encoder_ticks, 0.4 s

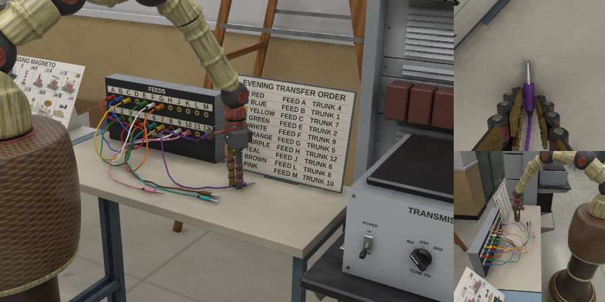R joints 16 56 23 69 -1 30 17, 684 -194 21, 2 -2 -100, -53 -85 1, 17. Torso joints 425. Base. Camera -638 -1324 803, 70 62 -36, 66 -75 -1
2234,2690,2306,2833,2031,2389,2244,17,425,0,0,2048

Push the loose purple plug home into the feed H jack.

2235,2690,2305,2832,2035,2390,2240,0,425,0,0,2048
